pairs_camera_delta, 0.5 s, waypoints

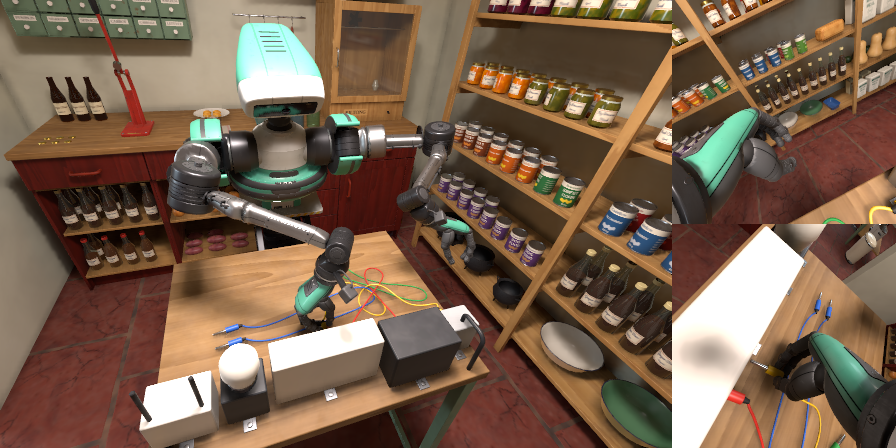R -29 233 723, 29 74 61, -93 37 -1, 7, tips 16 35 124, 24 58 125, 6 57 125, -10 43 56, -22 42 51. L 336 93 849, 20 92 35, -96 25 -12, 23, tips 15 -27 125, 24 -66 126, 6 -66 125, -10 -40 66, -21 -39 59. Base. Camera 658, 5 -81 -58

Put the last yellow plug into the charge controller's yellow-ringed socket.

R: position x=+5 y=+9 z=-13 rotation rx=-0.1 ry=-0.4 rz=+0.1 grip=-7 thumb thumb_x=+1 thumb_y=+12 thumb_z=-4 index index_x=-1 index_y=-6 index_z=-2 middle middle_x=+0 middle_y=-6 middle_z=-3 ring ring_x=-1 ring_y=+0 ring_z=-1 little little_x=+0 little_y=+0 little_z=+0 | L: position x=+0 y=+0 z=+0 grip=-1 thumb thumb_x=+0 thumb_y=+0 thumb_z=+0 index index_x=+0 index_y=+0 index_z=+0 middle middle_x=+0 middle_y=+0 middle_z=+0 little little_x=+1 little_y=+0 little_z=+0
